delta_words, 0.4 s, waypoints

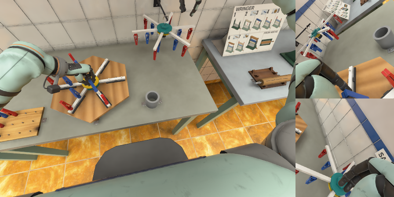R 157 236 512, 0 100 0, -71 0 70, 26, tips 13 20 105, 18 59 105, 3 59 105. L -227 399 291, 2 100 1, -72 2 -70, 2, tips 13 -28 104, 13 -47 105, 6 -38 53. Base. Camera 588, 1 88 48, 100 -2 0

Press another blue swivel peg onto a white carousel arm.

R near 1 close 1t500500500i500500500m500500500 L right 2 down 22 away 1 tipaway 1 cw 2 close 2t501486496i502514494m500500500 B500500500
